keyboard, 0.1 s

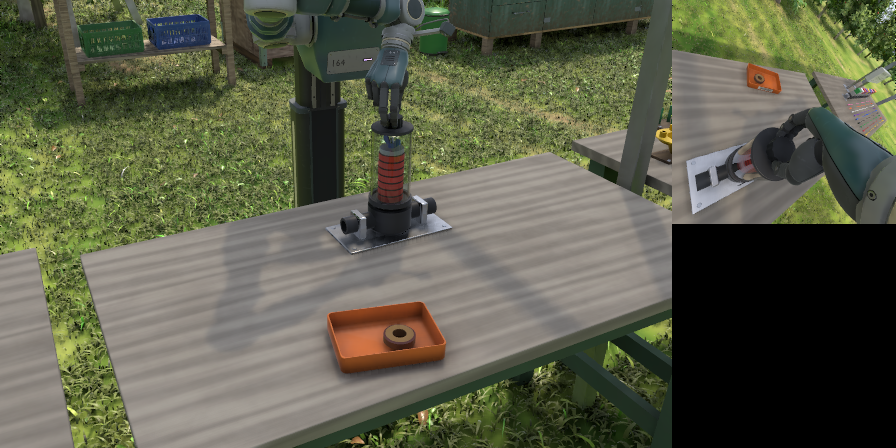R 117 471 1355, 1 100 0, -35 1 -94, 34, tips 13 23 124, 25 71 125, 7 73 125, -10 43 56, -22 41 51. Base. Camera 738, 0 47 88, 100 1 0

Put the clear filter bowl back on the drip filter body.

> e13 x15
